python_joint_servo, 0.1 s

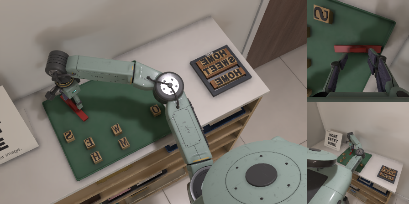R joints 22 108 -89 70 -73 97 -49, 818 146 57, 0 0 -100, 99 13 0, 57. Torso joints 569. Base. Camera 147 267 1226, 36 -27 -89, -61 -79 -1
arm.servo_j([0.391, 1.887, -1.558, 1.214, -1.274, 1.688, -0.855])
arm.gripper.move(0.057)
torso.move(0.569)
base.move(0.000, 0.000, 0.000)

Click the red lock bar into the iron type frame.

arm.servo_j([0.395, 1.877, -1.563, 1.225, -1.280, 1.677, -0.850])
arm.gripper.move(0.060)
